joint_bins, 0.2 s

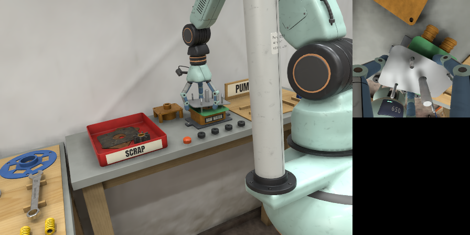R joints -9 21 114 -2 38 102, 421 70 68, -1 0 -100, -2 -100 0, 99, tips 0 -56 147, 50 28 146, -51 29 147. Torso joints 280. Base. Camera -411 515 408, 86 -35 -38, -41 -91 -9

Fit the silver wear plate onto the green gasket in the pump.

128 130 128 128 125 128 150 128 128 128 128 128 128 128 128 128 128 128 128 128
